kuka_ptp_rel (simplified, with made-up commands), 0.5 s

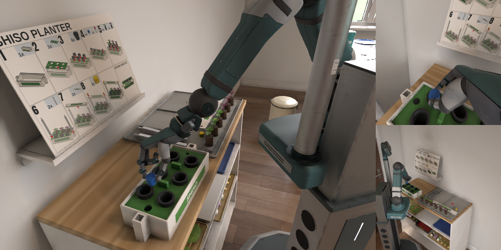R joints -91 24 119 -9 44, 16 572 993, -42 27 -87, 54 84 0, 12, tips 15 27 124, 15 64 125, 7 45 63. Torso joints 649. Base. Camera -497 587 1438, 84 -20 -51, -25 -97 -4

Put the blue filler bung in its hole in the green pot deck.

PTP_REL {A1 -3.56, A2 5.79, A3 -4.53, A4 -1.32, A5 -0.29}
GRIP(0.0)
